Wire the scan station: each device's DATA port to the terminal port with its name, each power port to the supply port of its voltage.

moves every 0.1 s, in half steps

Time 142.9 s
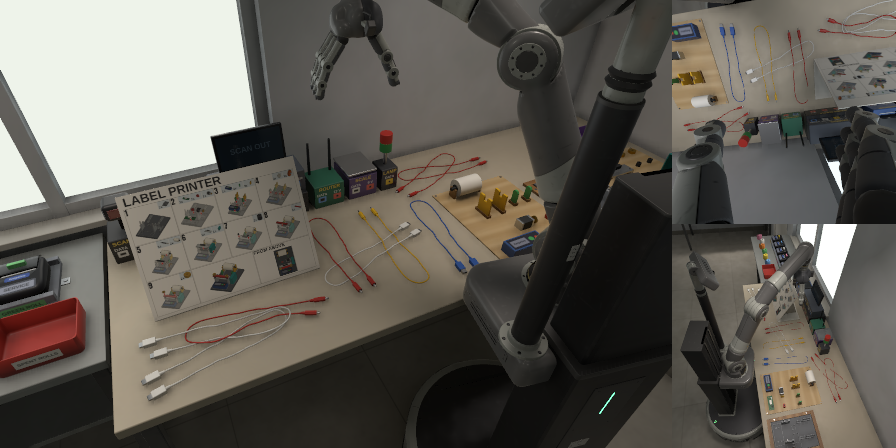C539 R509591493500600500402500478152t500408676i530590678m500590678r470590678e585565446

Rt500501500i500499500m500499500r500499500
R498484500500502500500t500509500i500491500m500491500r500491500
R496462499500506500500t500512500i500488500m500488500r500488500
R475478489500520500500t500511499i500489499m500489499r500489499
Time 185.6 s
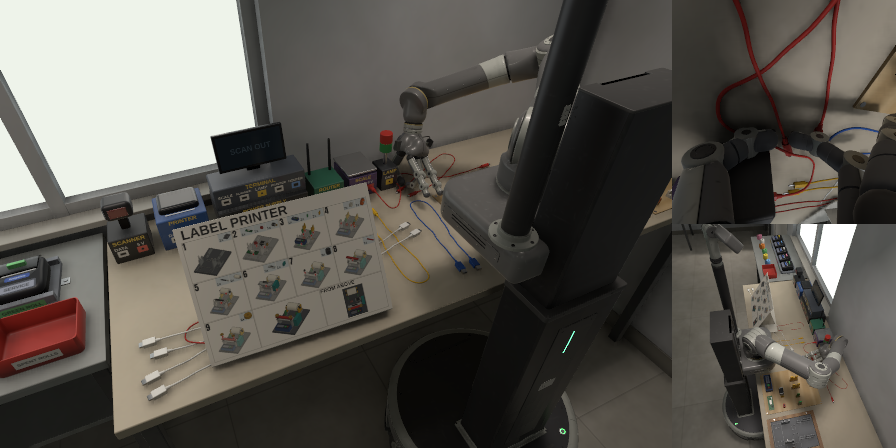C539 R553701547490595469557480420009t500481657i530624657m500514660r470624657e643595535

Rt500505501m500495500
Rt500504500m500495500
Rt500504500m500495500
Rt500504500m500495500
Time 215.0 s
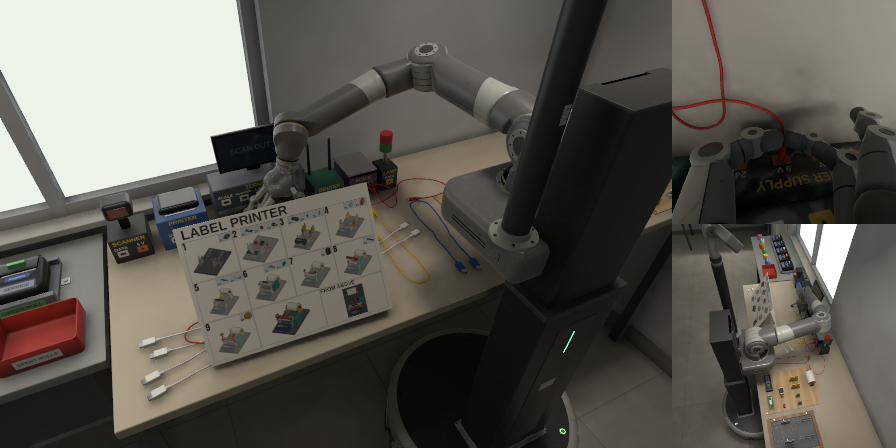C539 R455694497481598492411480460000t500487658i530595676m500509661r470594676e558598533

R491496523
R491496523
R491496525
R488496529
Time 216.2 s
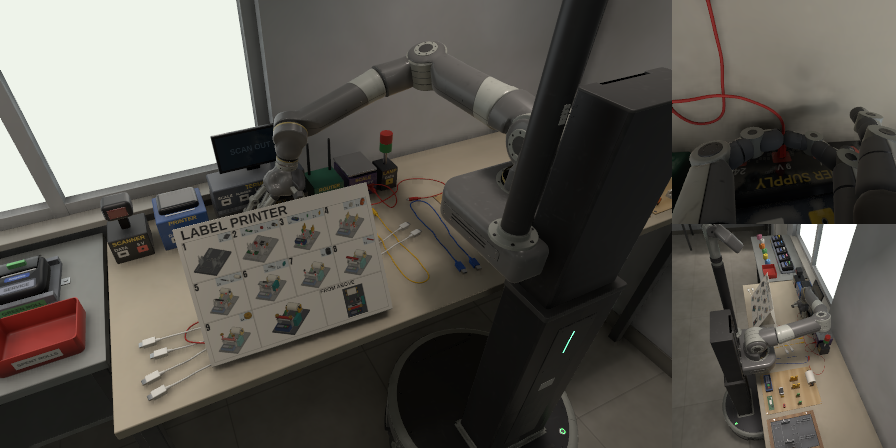C539 R455695498481598492411479458000t500487659i530595676m500509661r470595676e558597533

hold
R499496502500506500500
R500496500
Rt500505497i500503498m500492495r500504498
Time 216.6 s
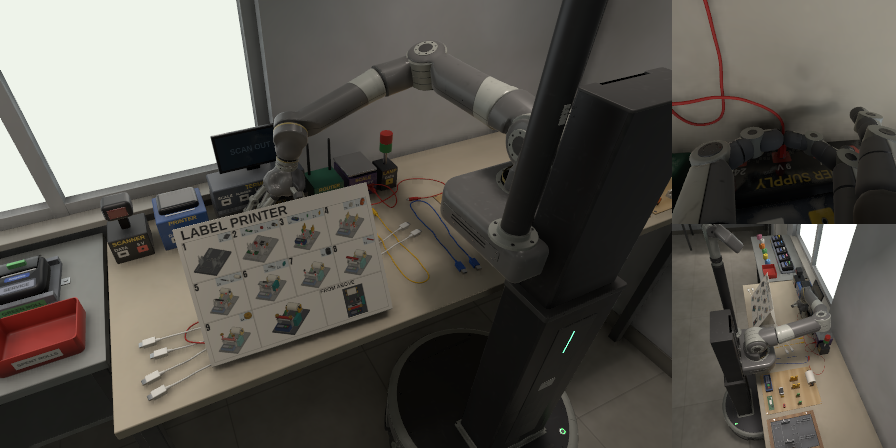C539 R455695498481598493411479459000t500487659i530595676m500509661r470594676e557597532

Rt500500498i500515491m500499497r500511494
Rt500495499i500522487m500506499r500524486
Rt500494499i500521487m500508499r500526484
R500498502t500494500i500515489m500508501r500521485
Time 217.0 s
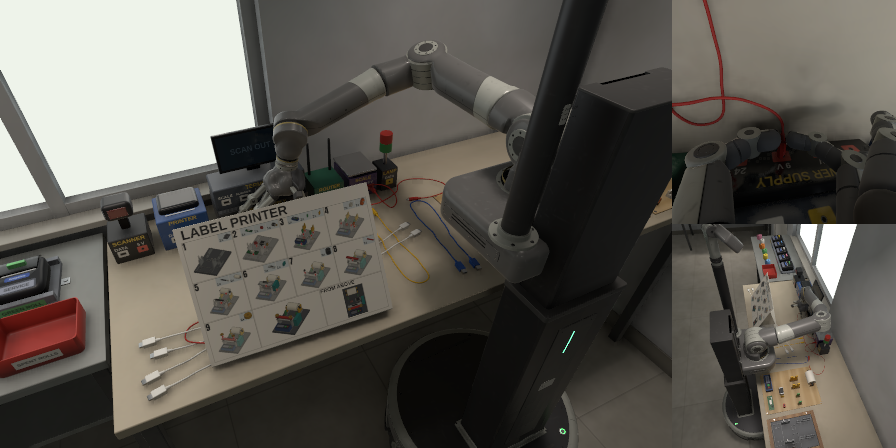C539 R455694498481598493411479460008t500483657i530617663m500514660r470617663e557597532

Rt500497500i500510492r500515487
Rm500502500r500510491
Rr500508492
R501482498t500491501m500508500r500505495
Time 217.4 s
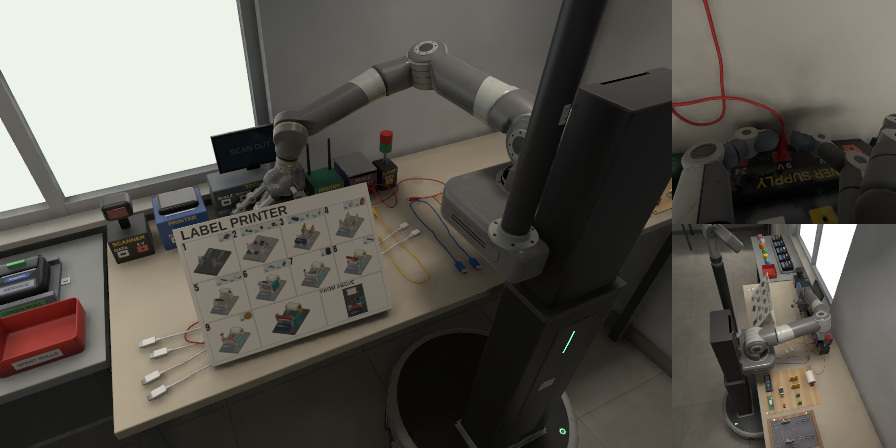C539 R455694498481598493411480460013t500481657i530625657m500517660r470628654e558597532

R504454491500500498500
R507438486m500507500r500500501e503468497
R507436484t500496500r500496504e505466497
R505428486501500496500r500494505e497452488
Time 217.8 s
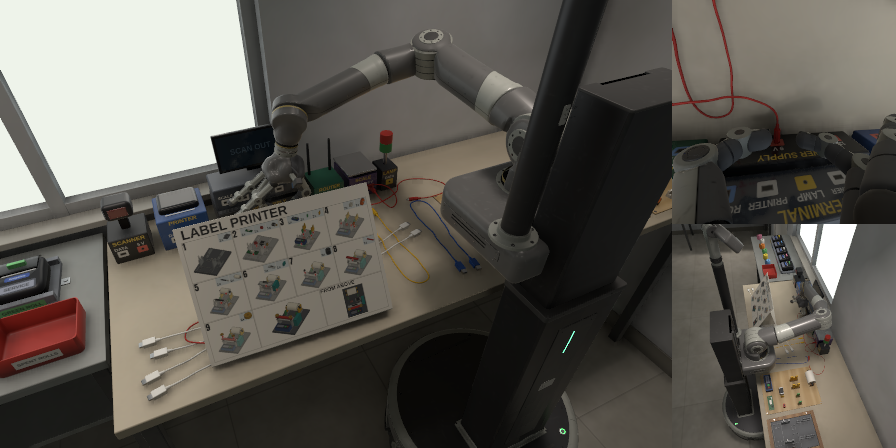C539 R456681495482598493410481460029t500473658i530625657m500525660r470627655e559590532

R505414485504500491500r500496504e489442480
R506402480505500486500e481434470
R505396478506500482500e476428460
R505394478506500482500r500502498e473428453
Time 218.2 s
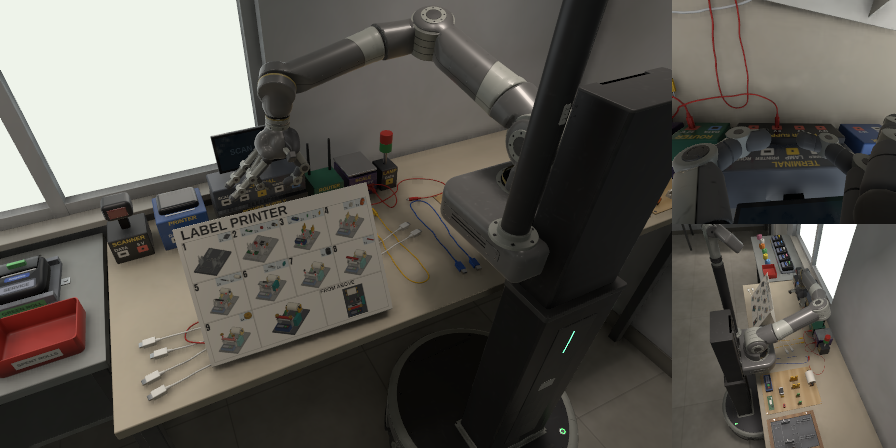C539 R457659491492600497409491460030t500472658i530625657m500525660r470624657e556576526

R505394478506500480500e474430449
R505420485505500485500e478450458
R501464494
hold
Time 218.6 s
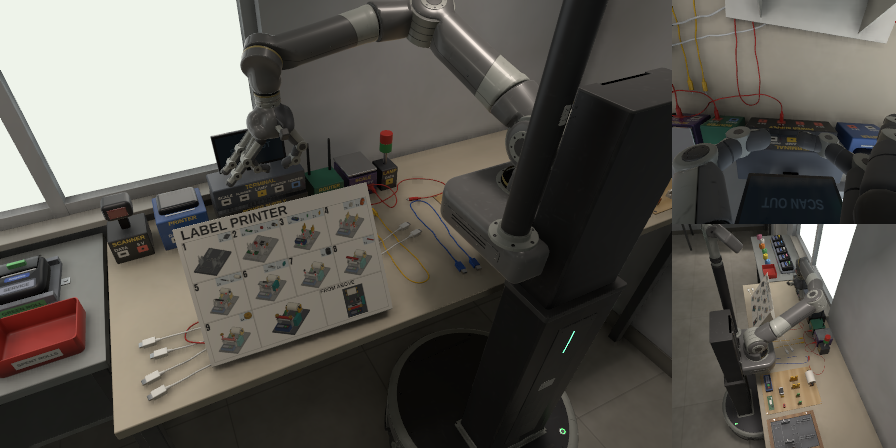C539 R458645489500600500409500459030t500472658i530625657m500525660r470623659e552565518

hold
hold
Rt500497504i500498502m500503504r500501500
Rt500484514i500489509m500518514r500492506
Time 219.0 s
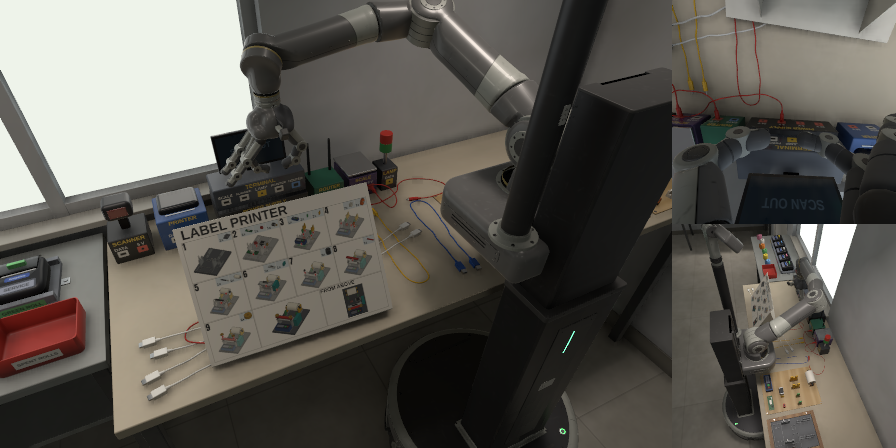C539 R458645489500600500409500459034t500470660i530624658m500528662r470622659e552565518

Rt500462521i500481514m500542520r500483513
Rt500447515i500472517m500553514r500472517
Rt500455506i500475513m500546504r500475514
Rt500472499
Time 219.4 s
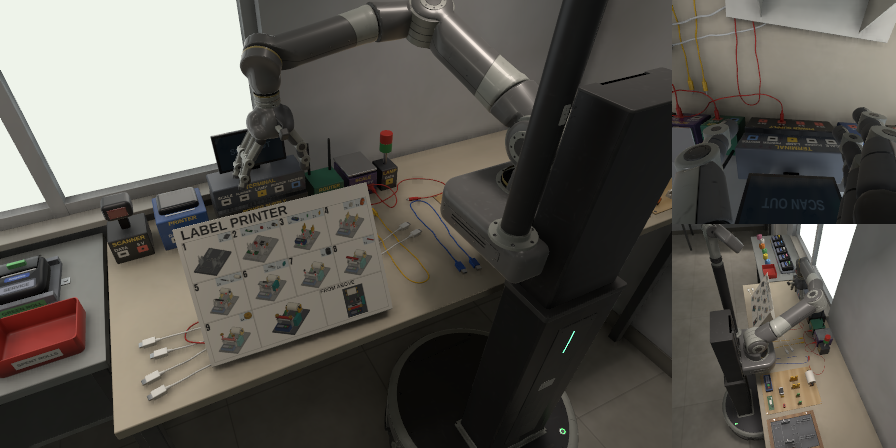C539 R458646489500600500409500459142t500419679i530595676m500584680r470595677e552565518

Rt500484496
Rm500503499
Rt500496498i500498500r500498500
R507490488500504500500t500507499i500490500m500492499r500490500
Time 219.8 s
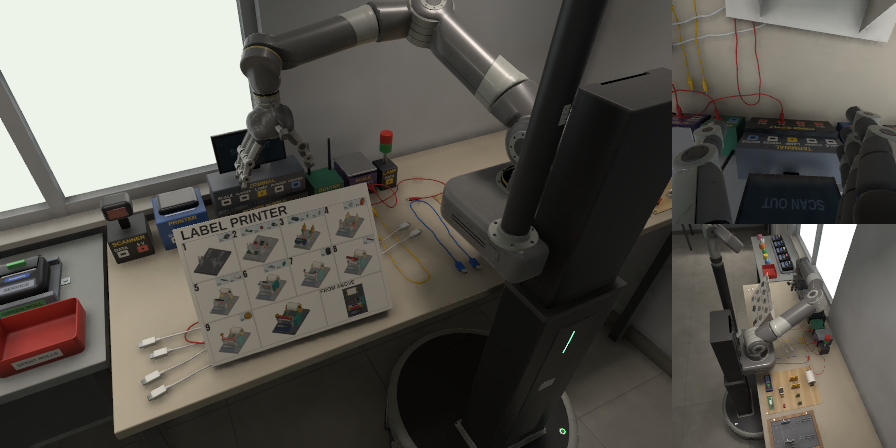C539 R458645489500600500408500460152t500410676i530589678m500590678r470590678e552565518

R515474468500508500500t500512500i500487501m500489500r500488500
R520462452502508500500t500512500i500488500m500489500r500489500
R519460450500508500500t500509500i500488500m500489500r500489500
R517460451500510500500t500507500i500489500m500489500r500489500e506480490
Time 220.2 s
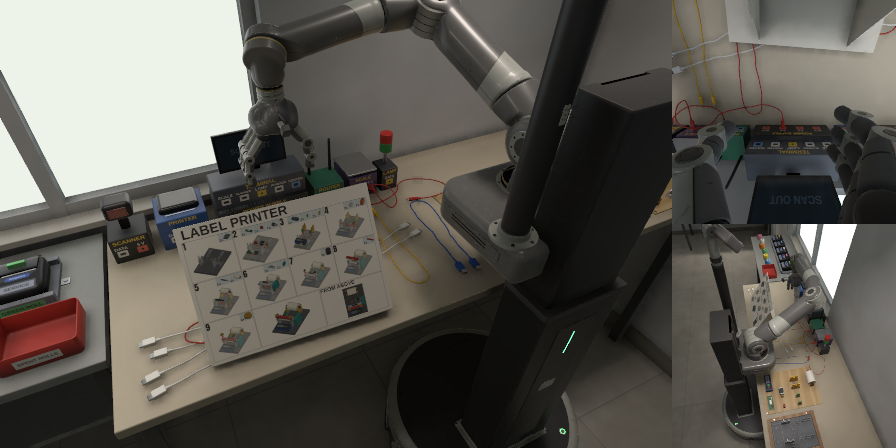C539 R462637478500600500406500466128t500423676i530573678m500574679r470574678e553560516

R518462453500510500500t500506500i500489500m500490500r500489500
R516460447500520500500t500506500i500488500m500489500r500489500
R513458440500538498500t500506500i500489500m500489500r500489500
R507458433500556498500t500507500i500488500m500489500r500489500e487480472
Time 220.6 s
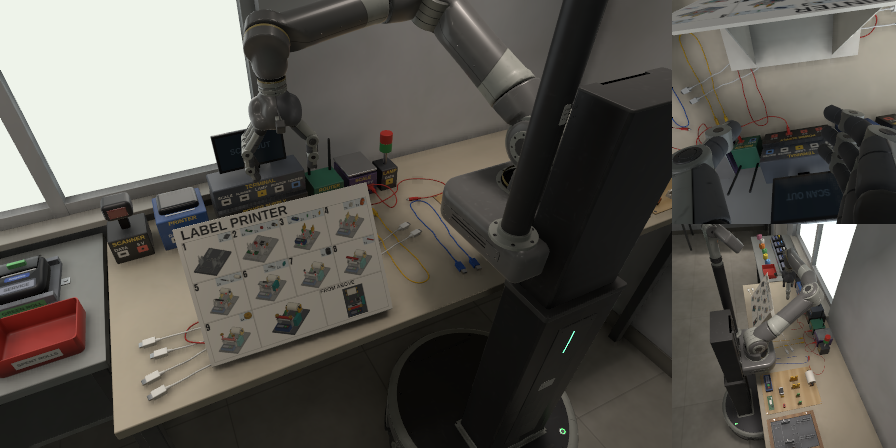C539 R465628466500600500401500489108t500430677i530559678m500561679r470561678e553554512

R504460429498568500500t500508499i500488500m500489500r500489500e483484471
R502460428498576500500t500509499i500488500m500489500r500489500e482480467
R504458427500578500500t500510500i500488500m500489500r500488500e481478463
R501460426500578500500t500510500i500488500m500488500r500488500e480480459
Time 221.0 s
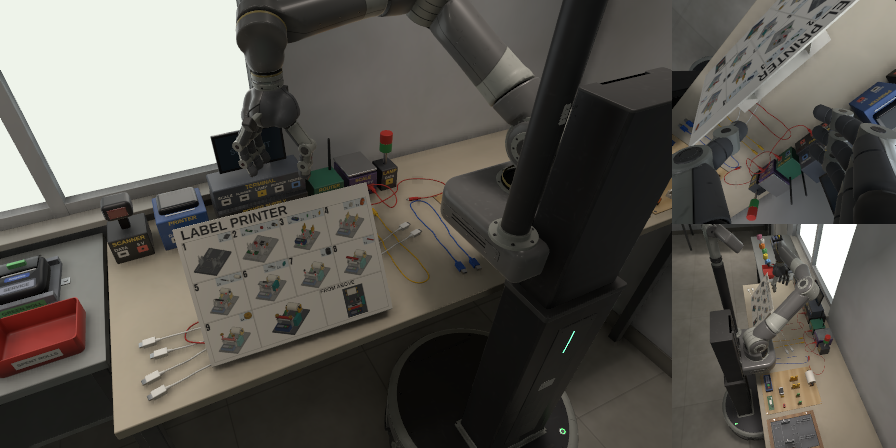C539 R466619450500600500411500545085t500439676i530545678m500548679r470547678e549550504

R499460426500578500500t500511500i500488500m500488500r500488500e480480457
R500464430498578500500t500510500i500488500m500488500r500488500e480482459
R501470434498578500500t500511500i500488500m500487500r500488500e483486461
R503494450500562500500t500512500i500489500m500487500r500487500e483498473
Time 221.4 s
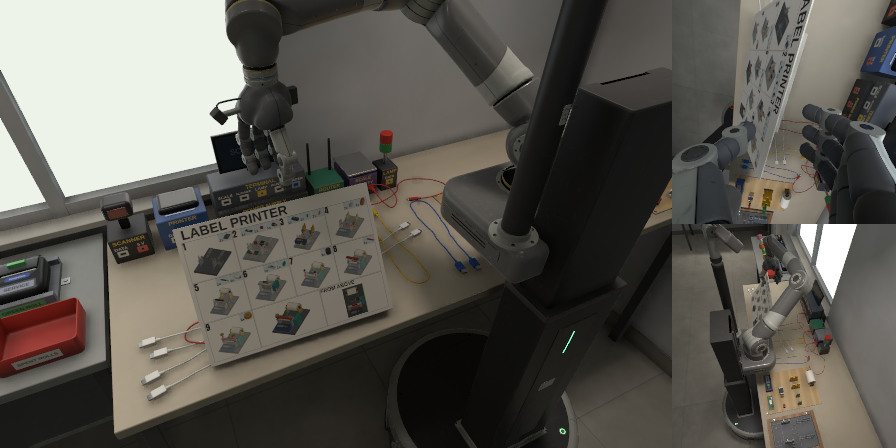C539 R466612435500600500451500587059t500451676i530531678m500533679r470533678e545546495

R499522471500540500500t500512500i500494500m500494500r500494500
R499542488498524500500t500512500i500496500m500494500r500494500
R500548498498518500500t500512500
R502536500500510500500t500513500i500499500
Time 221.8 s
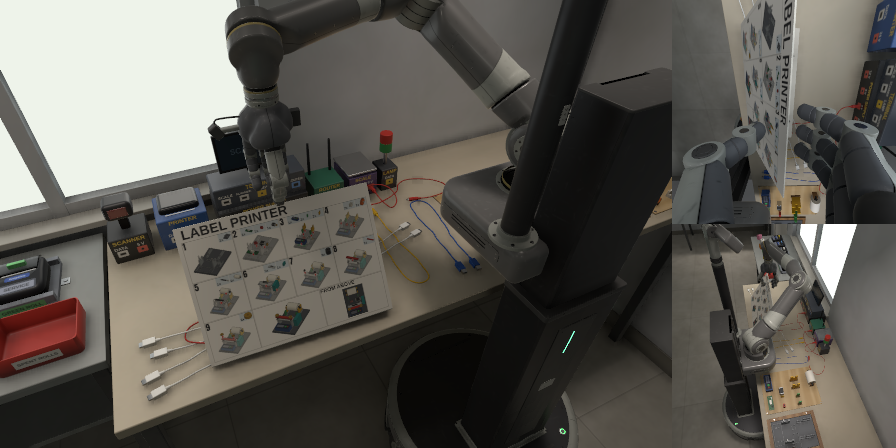C539 R466621432501600500468500595038t500464676i530526678m500526679r470526678e542549494

R500514500t500503499i500498499m500497499r500498499
Rt500504498i500497499m500497499r500497499
Rt500502500i500500499m500500499r500499500
Rt500506499i500499500m500499500r500499500
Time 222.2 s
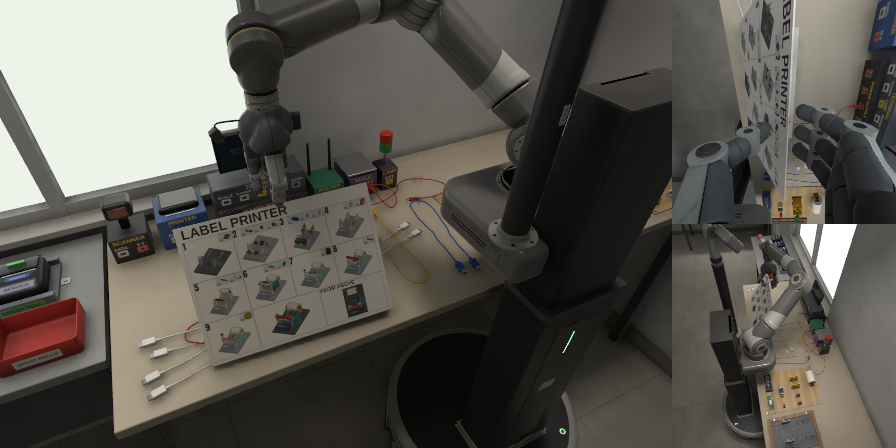C539 R465622432500600500468500595031t500470675i530524677m500524678r470524678e541549494

R502500501t500508499i500498500m500498500r500498500
R502506501t500502500i500498501m500497500r500496500
R506522501t500503501i500497501m500497500r500497500
R508538500499498502500t500502501e496520519
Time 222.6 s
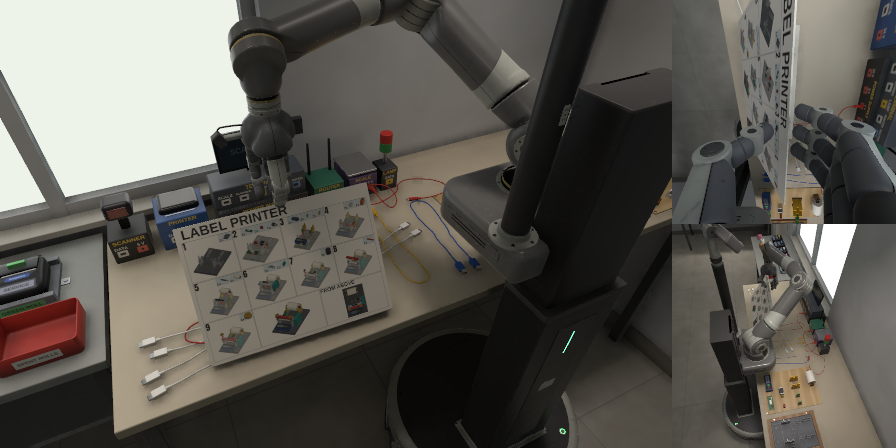C539 R466625432500600500468500595024t500474675i530522678m500521678r470521678e542550495

R506542501t500503501e494522520
R504540501t500504499i500496499m500497500r500497500e493518512
R502538500t500511496i500493497m500493498r500493498e490518509
R500534498t500501500i500500499m500500501r500500501
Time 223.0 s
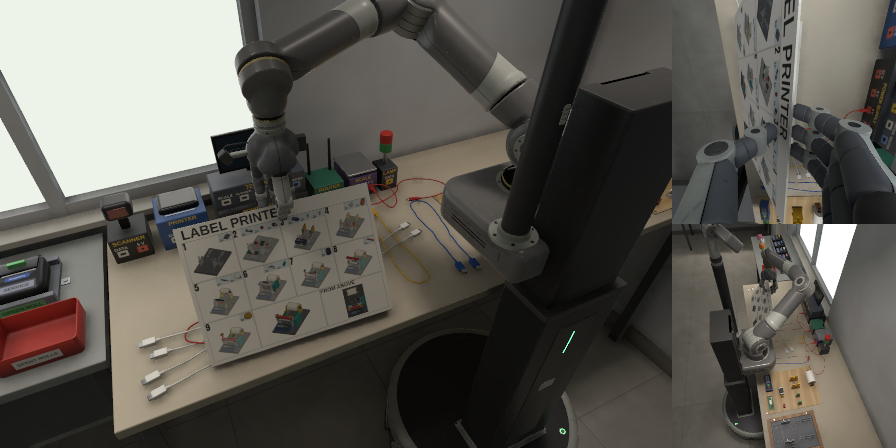C539 R467634432500600500467500594013t500481674i530517677m500517677r470517677e540554499

R500520500i500502501m500502501r500502501
hold
Ri500502501r500502500
Rt500504501i500495500m500495500r500494500
R500500502r500494500
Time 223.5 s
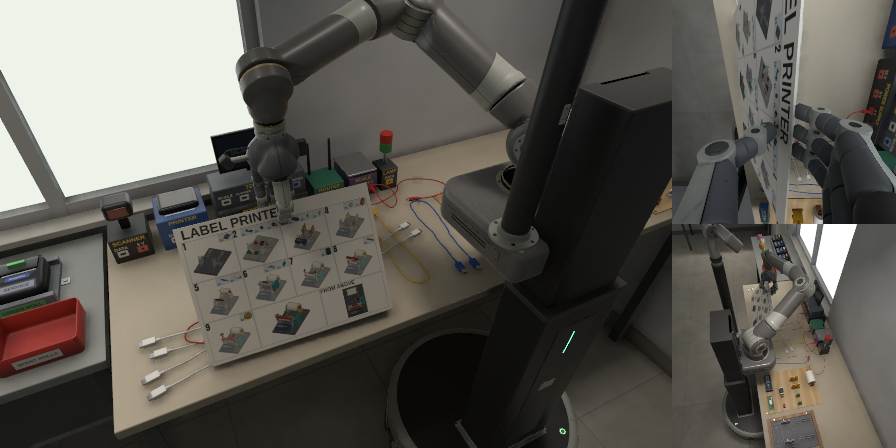C539 R467636432500600500467500594018t500478676i530519678m500519678r470519678e539555499

Rt500505500i500495500m500494500
R500500500t500506500i500495500m500494500r500494500
R500500498t500506500i500495500m500494500r500494500
Rt500505500i500495500m500494500r500494500
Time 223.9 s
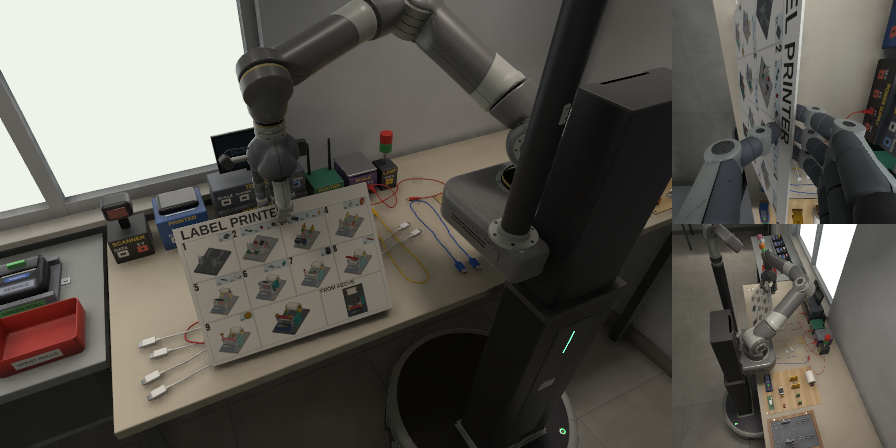C539 R467636432499600500467500594004t500485676i530513678m500512679r470512679e539555499

Rt500501500i500495500m500494500r500498500
Rt500503499i500499500m500498499r500498499
Rt500512495i500496498m500495497r500493497
Rt500521490i500492496m500491495r500489495
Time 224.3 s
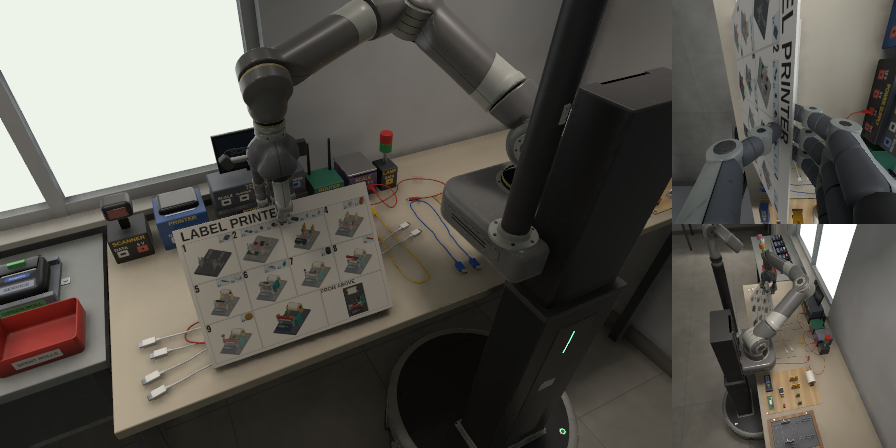C539 R467636432499600499467500594002t500485677i530511678m500510679r470511679e539555499

Rt500525487i500489494m500487494r500486494
R500498502i500489495
Ri500489495r500486494
hold
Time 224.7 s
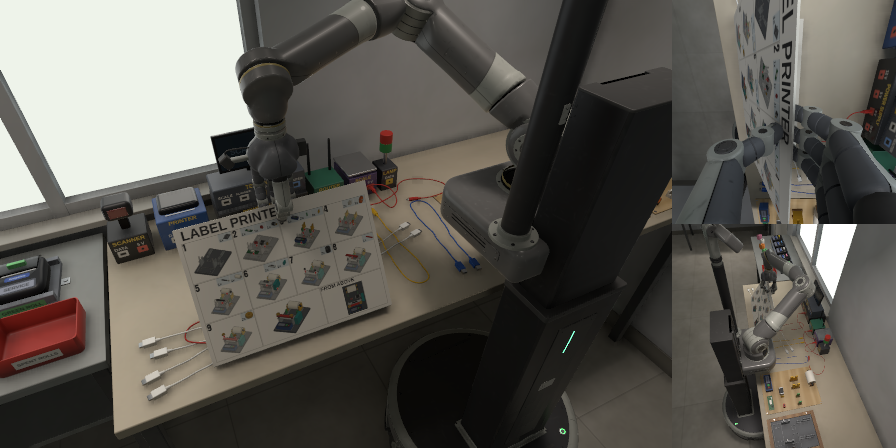C539 R467636432500600499467501594000t500487675i530510677m500510678r470510678e539556499

hold
hold
R510480473
R520462446
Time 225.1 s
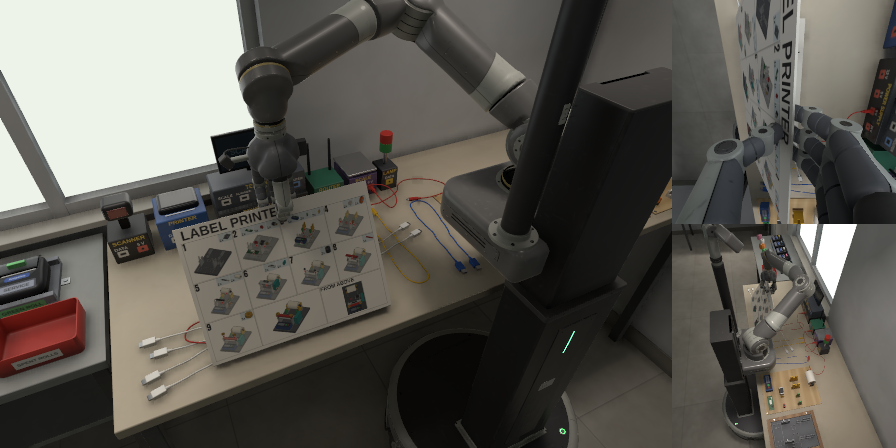C539 R468635430500600499467501594000t500488675i530509677m500509678r470510678e539555498

R525454432e494478464
R524454435502500500500e492482465
R523450439
R522444444
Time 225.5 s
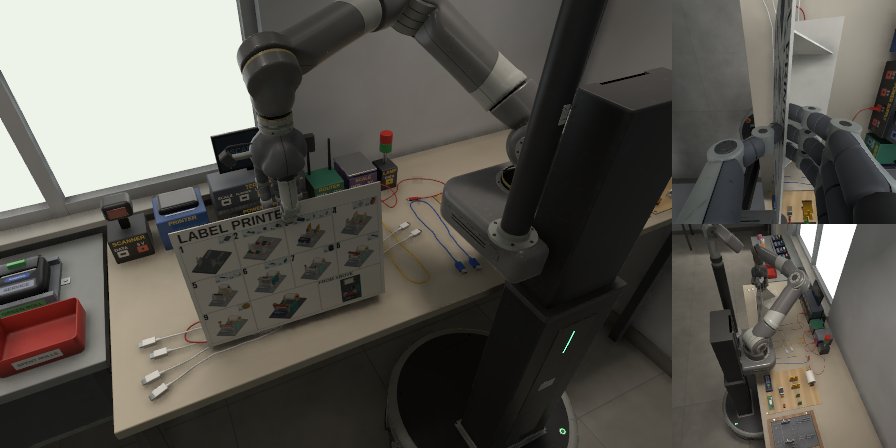C539 R473624416500600500467500594000t500488675i530508677m500508677r470508678e538550490

R518422455
R513402474e517462469
R514402507e531464491
R518418541e546466512
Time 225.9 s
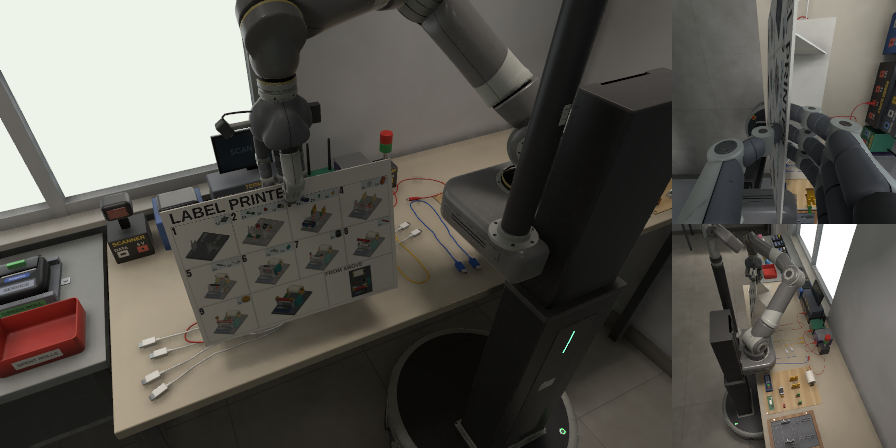C539 R476605410499600500467500594000t500488675i530509677m500508677r470508678e542541484

R522450577e554476539
R523480599e559486558
R521496608e562494562
R521498608e561498558
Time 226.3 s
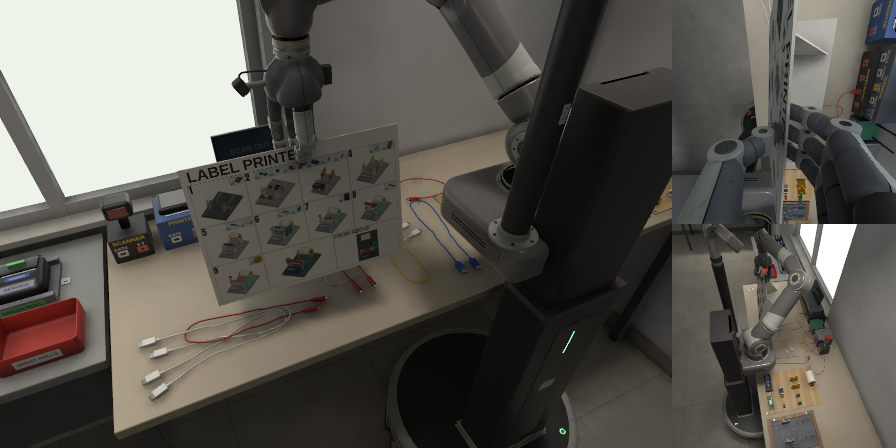C539 R481599430499600499467500594000t500488675i530509677m500508677r470508678e555538496

R523500608e562500553
R523500608e563500549
R524500610e562502545
R524500610e562504539
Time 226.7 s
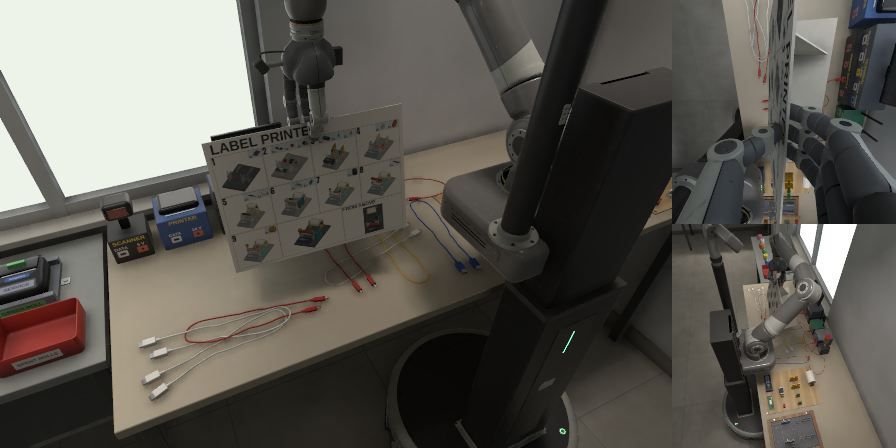C539 R486599454499600499467500594000t500488675i530509677m500508677r470508678e569538507

R530500604e566504536
R542498599e571502533
R556498592e581502530
R569500583e588504527
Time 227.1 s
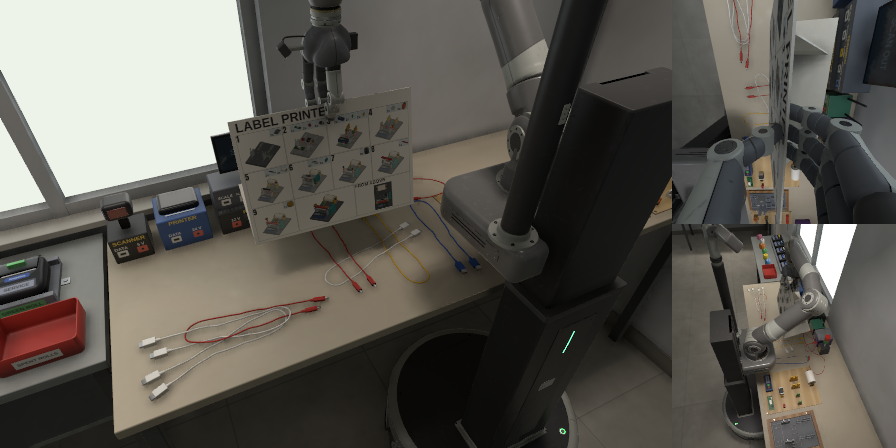C539 R495599476499600499467500594000t500488675i530509677m500508677r470508678e586540516

R582500569e595506521
R591500557e601510518
R599498547501498498500e603512511
R600498542e606514506
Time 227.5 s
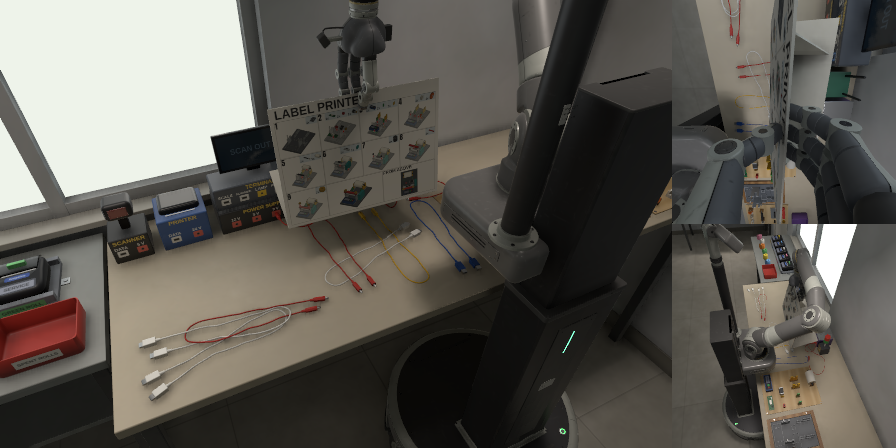C539 R515599490499600500466500594000t500488675i530509677m500508677r470508678e609543520

R600500542e607518500
R600502542500498498500e607522491
R600500542e605522484
R600498542e606524477
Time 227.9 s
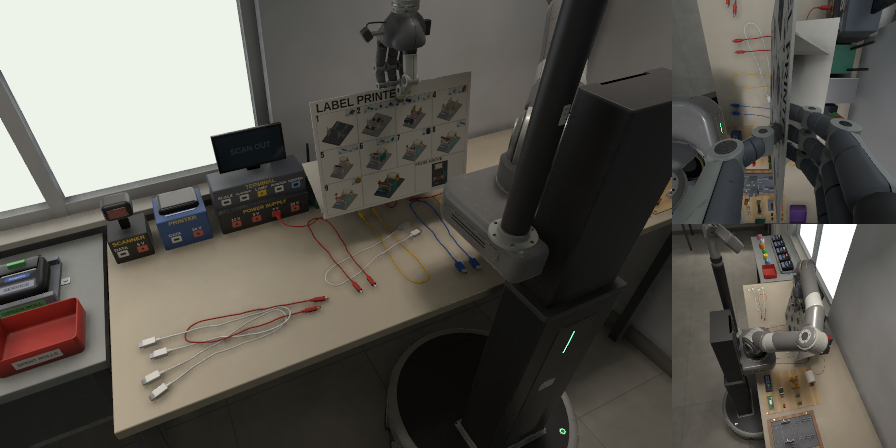C539 R537600499499600500465500594000t500488675i530509677m500508677r470508678e633548519

R600500542e603524468
R601500544501498498500e599524458
R600500542e595524451
R600500542e591522442
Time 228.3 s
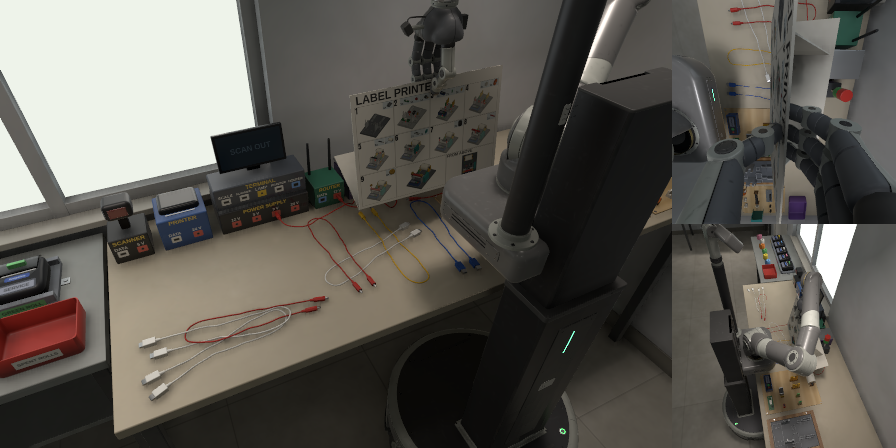C539 R560600509498600500464500593000t500488675i530509677m500508677r470508678e657555510

R601500544e583518433
R593500540e571514434
R557500524
hold
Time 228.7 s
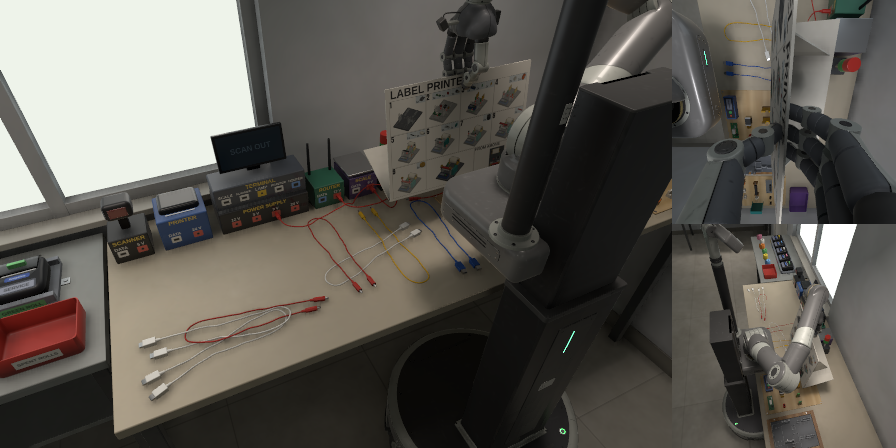C539 R579600516498600500464500593000t500488675i530509677m500508677r470507677e672559497

Rr500490496
hold
R509498504
R546498520500498500500
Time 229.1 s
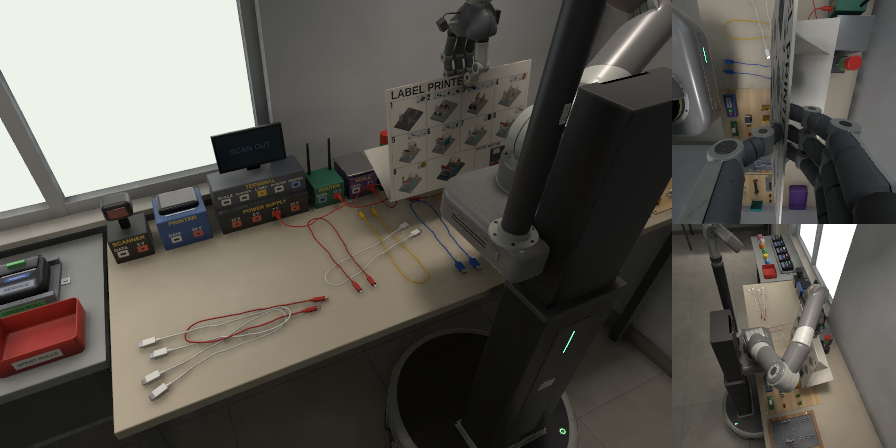C539 R579600517500600500464500593000t500488675i530509677m500508677r470508678e672558497

R582498534
R602498540e552514424
R603500544e542512426
R599500545500498498500e532504427
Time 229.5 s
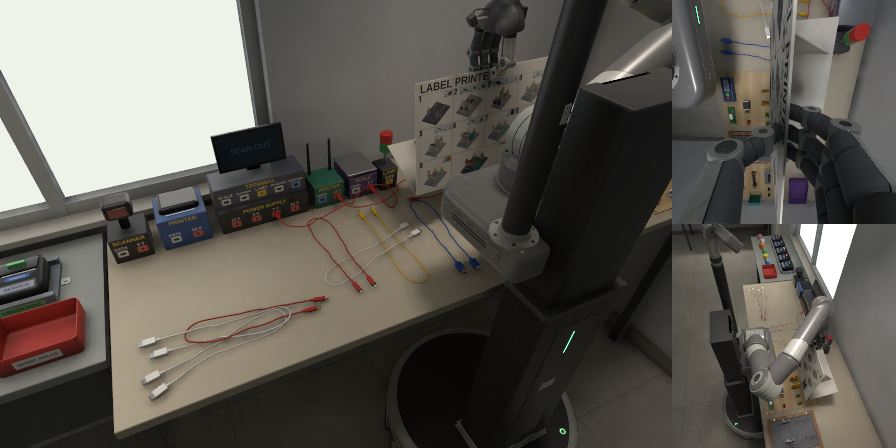C539 R599601525499600500463500593000t500488675i530508677m500508677r470508678e683562481

R598500543e523496431
R601498544e518494436
R601498544501498498500e512492444
R601500544e508492453
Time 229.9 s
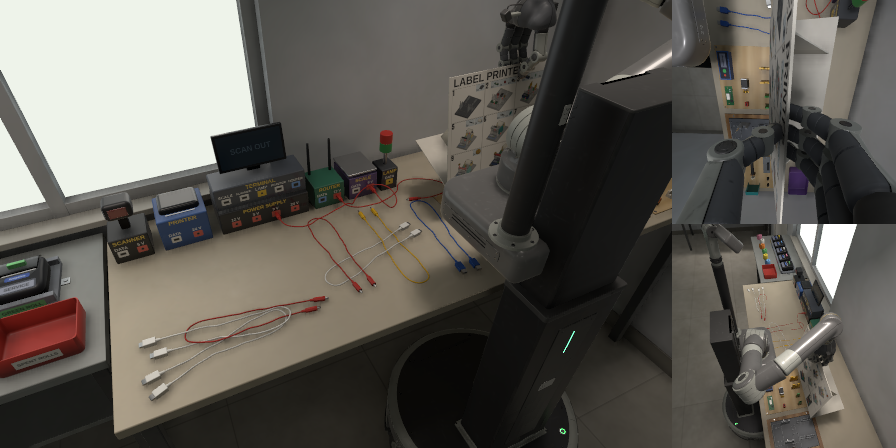C539 R621601535499600499462500592000t500488675i530508677m500508677r470508678e687561467

R601500544e504490462
R601500546e499488471
R598500549e496488482
R586500560501498498500e491488506
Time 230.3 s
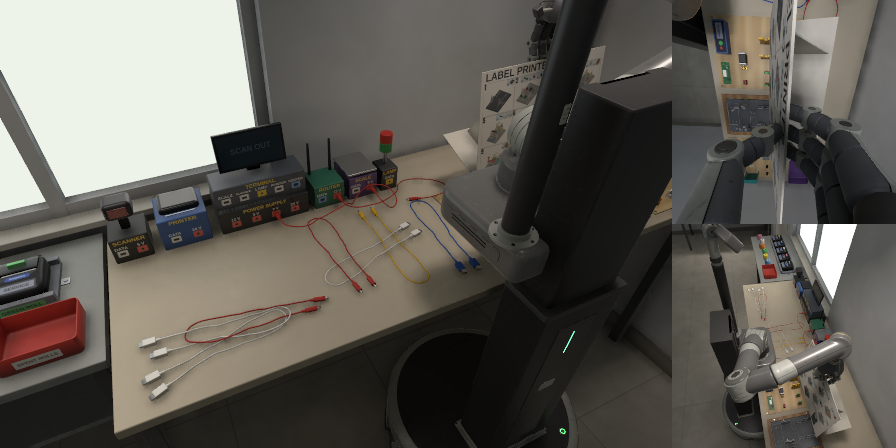C539 R644601545499600499462500592000t500488675i530509677m500508677r470508678e688560461

R571498576e487488534
R534498593e478488565
R498500605e469492589
R470504608e464498599
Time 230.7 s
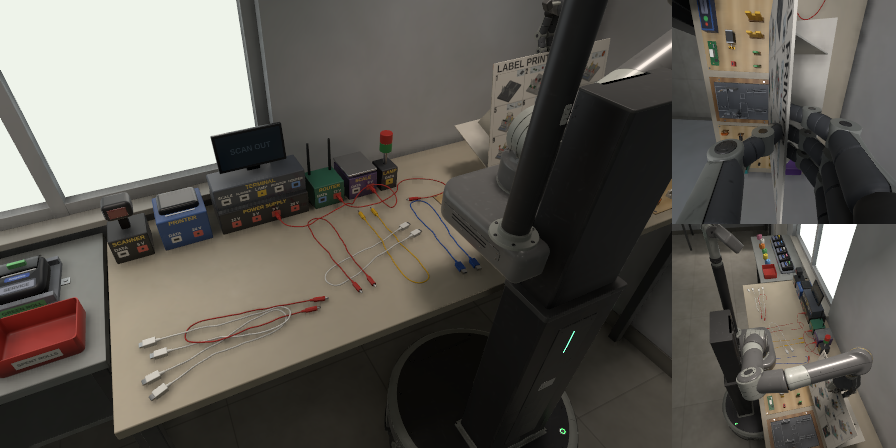C539 R653602564499600499461501592000t500488675i530509677m500508677r470508678e683558474

R458510600e463504595
R464534574e478522573
R476558549
R487572526
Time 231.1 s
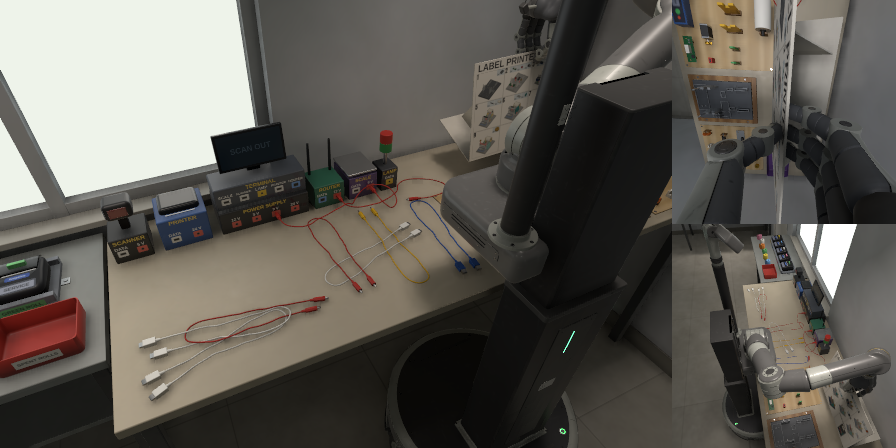C539 R647609580500600499461501592000t500488675i530508677m500508677r470508678e678562490

R492576508
R494568501e524548505
R496556499
R496544501t500523488i500491497m500490496r500489495
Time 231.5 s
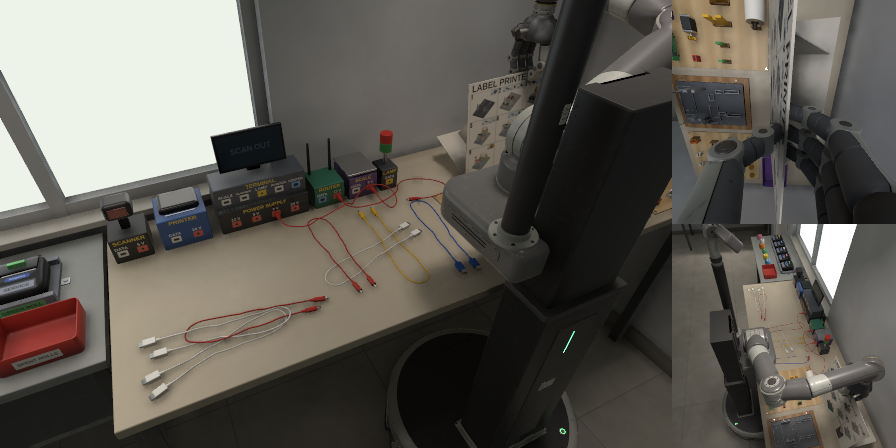C539 R646625581500600500461500592000t500488675i530509677m500508677r470508678e683571491

R496532501
R493518512
R489508523
R486506530
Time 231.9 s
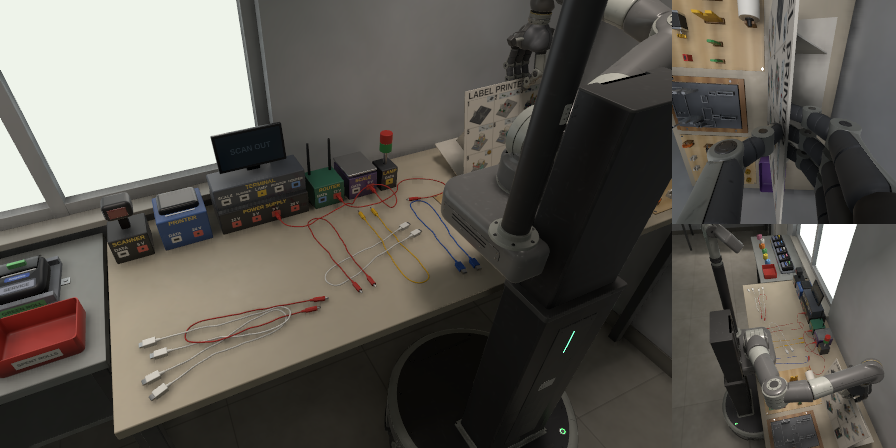C539 R644630584500600500461500592000t500488675i530509677m500508677r470508678e682574494

R485506532e484512530
R483508535
R482512539
R483514541
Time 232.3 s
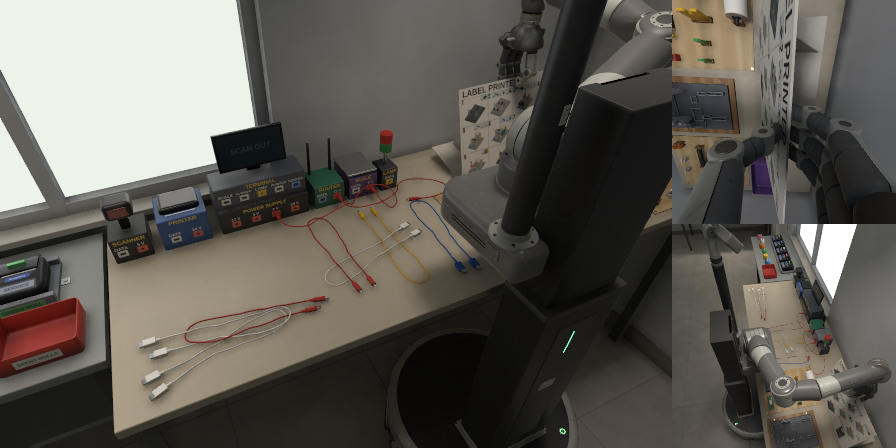C539 R641632592500600499461500592000t500488675i530509677m500509678r470509678e678576502

R482514539
R482516539
R484516537m500489495r500486494e481518531
R490510521e492518518
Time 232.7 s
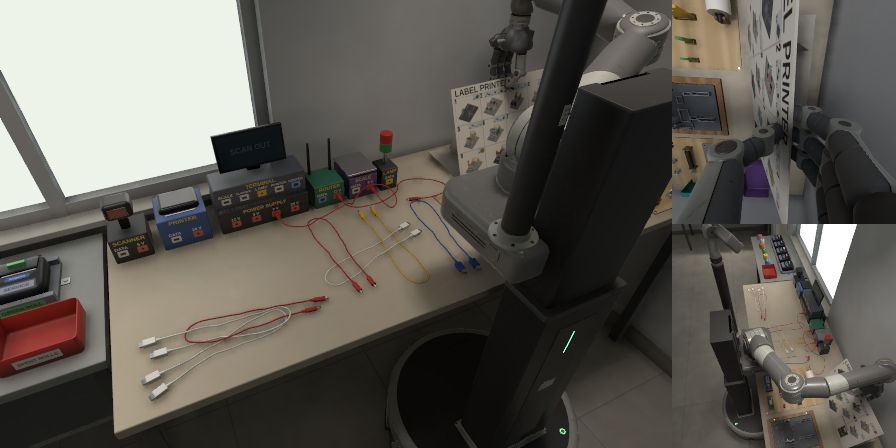C539 R637636601500600499461501592000t500488675i530509678m500509678r470510679e672578510

R497504507e499506504
hold
hold
hold
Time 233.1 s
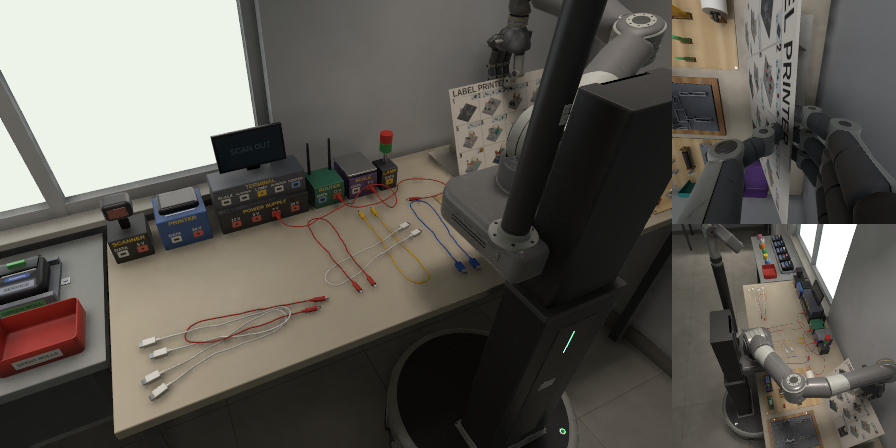C539 R637636602500600499461500592000t500488675i530509678m500510678r470510679e672579511

Re498480492
R498500499e489456490
Re485450489
Re483452490
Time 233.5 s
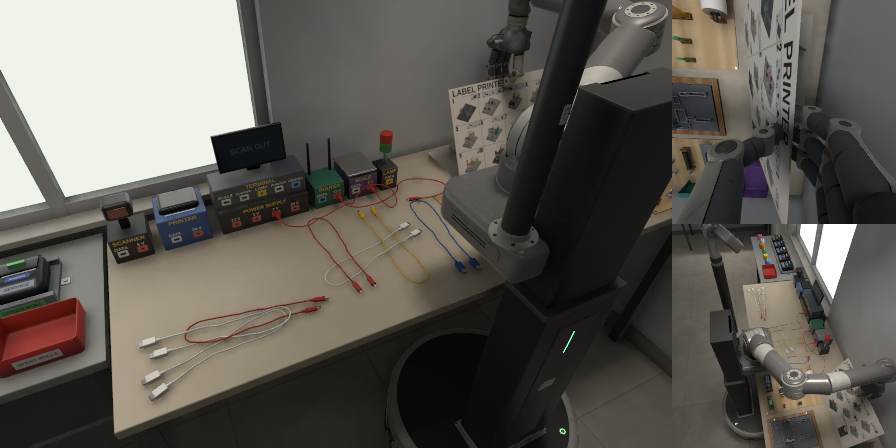C539 R637636602500600499461501592000t500489675i530509678m500510678r470510679e670571509

Re481450490
Re477450491
R502500500e475452489
Rt500521489i500489495m500487494r500485493e473454492
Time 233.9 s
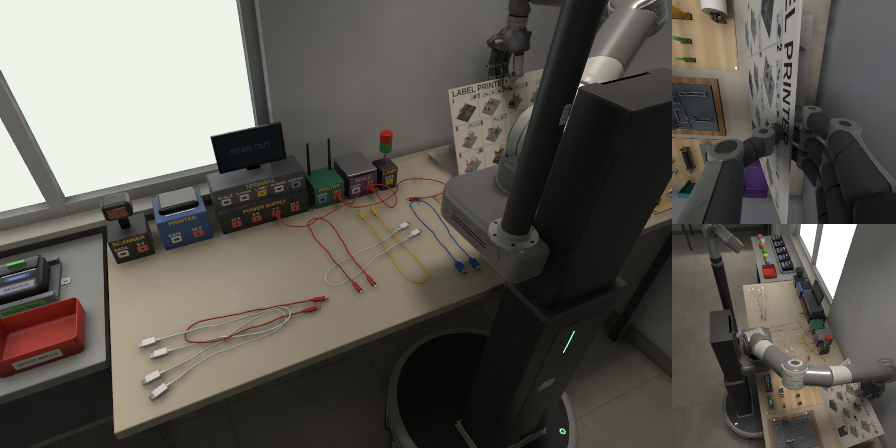C539 R637636602500600499461501592000t500489675i530509678m500510678r470510679e664561508

Re471456492
Re466456494
Re464458496
Re464462496
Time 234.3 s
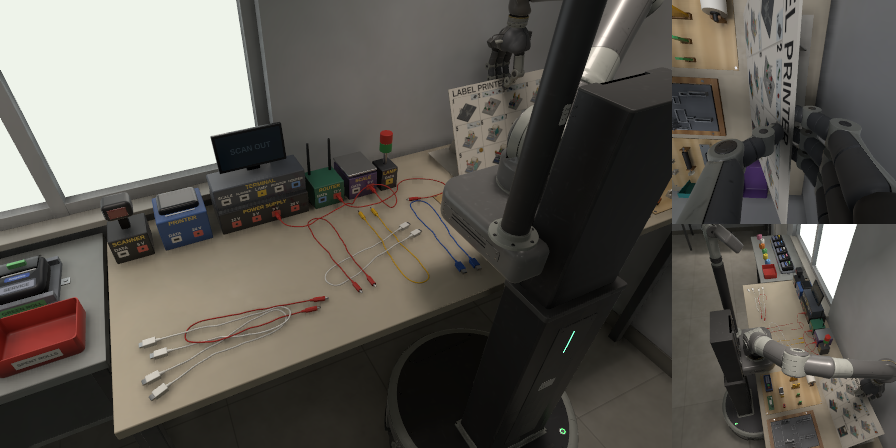C539 R637636602500600499461501592000t500489675i530509678m500510678r470510679e657551507

Re462464496
Re458466497
Re459468499
Re459472501
